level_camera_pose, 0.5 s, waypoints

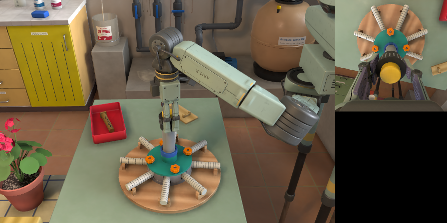R -12 558 774, 0 100 0, -26 0 97, 53. Base. Camera 775, -1 56 83, 100 2 0
R497640443500600500474500597053 B500500500

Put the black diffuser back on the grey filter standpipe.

R497642443500600500474500597044
